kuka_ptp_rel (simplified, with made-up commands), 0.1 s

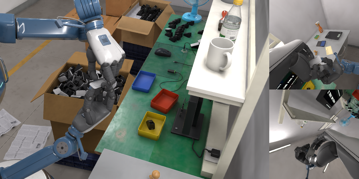R joints -4 0 -10 124 132 -28 64, 596 -106 446, 9 8 99, 79 61 -12, 40, tips 21 35 177, 33 97 178, 9 97 178, -14 57 94, -31 56 85. L joints 79 17 -49 110 75 -93 33, 601 -105 465, -8 -8 -99, -61 79 -2, 16, tips 24 -39 155, 24 -91 157, 9 -63 92, -14 -60 81, -31 -59 74. Torso joints 353. Camera 655 -885 1091, 7 77 -64, 100 -6 4

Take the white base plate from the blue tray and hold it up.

R: GRIP(40.7)
L: GRIP(0.9)
L: SET_thumb({thumb_x 1.4, thumb_y 1.0, thumb_z 0.8})
